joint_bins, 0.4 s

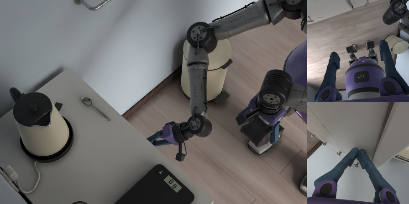R joints 61 36 -83 80 9 -79 9, 660 -344 745, 65 -55 -53, 41 -34 85, 0. L joints 114 -2 -92 65 -68 98 -112, 486 -56 1045, 0 0 -100, 0 -100 0, 100. Torso joints 135. Camera 1092 143 2169, -35 -36 -87, -71 70 -1

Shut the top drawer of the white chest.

128 128 128 128 128 128 128 0 128 128 128 128 128 128 128 255 128
